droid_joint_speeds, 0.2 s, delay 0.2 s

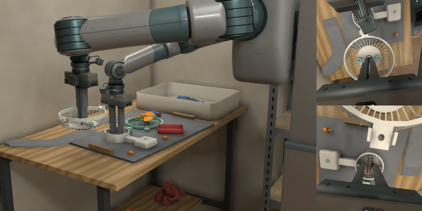R joints 75 3 -101 66 80 -73 -21, 648 48 38, 0 0 -100, 100 -5 0, 30. L joints 83 37 -95 89 84 -80 -40, 658 232 148, 0 1 -100, -100 5 0, 5. Torso joints 785. Base. Camera -400 1298 569, 54 -80 -25, -83 -56 0

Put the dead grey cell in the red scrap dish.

[0.00, 0.00, 0.00, -0.02, 0.00, 0.00, -0.01, 0.77, 0.00, 0.00, 0.00, 0.00, 0.00, 0.00, 0.00, 1.00, 0.000, 0.000, 0.000, 0.00]
